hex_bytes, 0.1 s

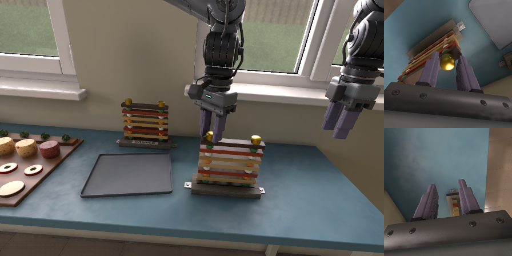R 376 206 450, 0 100 0, -3 0 -100, 38. L 66 246 463, 0 100 0, -68 0 73, 33. Base. Camera 429, 3 45 89, 100 -6 0

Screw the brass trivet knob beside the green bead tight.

800800800800800800982800800800800800800FF8800800800
